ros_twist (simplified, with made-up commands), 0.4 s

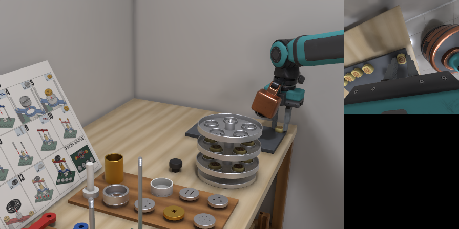R 339 -556 32, 0 0 -100, -87 48 0, 25. Camera 623 743 536, 3 -94 -35, -100 -4 2

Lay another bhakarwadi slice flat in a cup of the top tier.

twist: {linear: {x: 0.038, y: 0.049, z: 0.106}, angular: {x: 0.00, y: 0.00, z: 0.00}}
gripper: {position: 0.024}
